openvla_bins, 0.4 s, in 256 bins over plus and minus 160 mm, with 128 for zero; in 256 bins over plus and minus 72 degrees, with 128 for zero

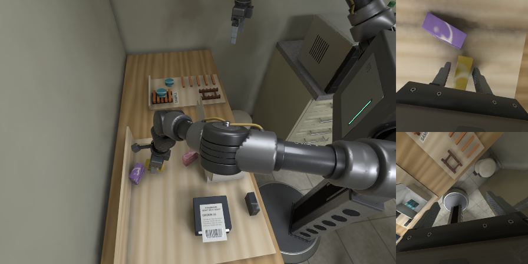R 171 -426 865, -1 61 79, 39 -72 57, 110. L -180 135 824, -30 58 76, 4 -79 62, 52. Base. Camera 1680, 1 -61 -79

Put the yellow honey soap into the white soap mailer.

128 128 128 128 128 128 255 128 128 128 128 128 128 36 128 128 128
